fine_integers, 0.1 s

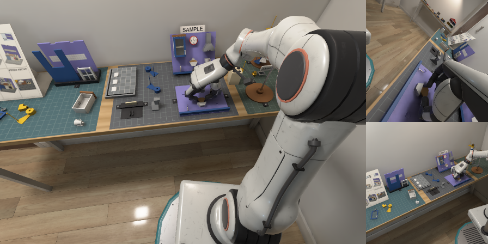R 528 126 18, 10 4 -99, -21 98 2, 18, tips 24 38 155, 25 91 157, 9 63 92, -14 60 82, -31 59 75. Base. Camera 12 163 581, 56 5 -83, 9 -100 0
52849,12614,1775,-3177,30239,485,1760,2392,3850,15501,2456,9136,15657,877,6343,9196,-1407,6025,8203,-3088,5853,7478,0,0,0

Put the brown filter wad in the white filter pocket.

52407,12512,1799,-3185,30335,483,250,2421,4344,15358,2534,8668,15476,875,6346,9186,-1425,5972,8222,-3036,5859,7490,-2,10,-1
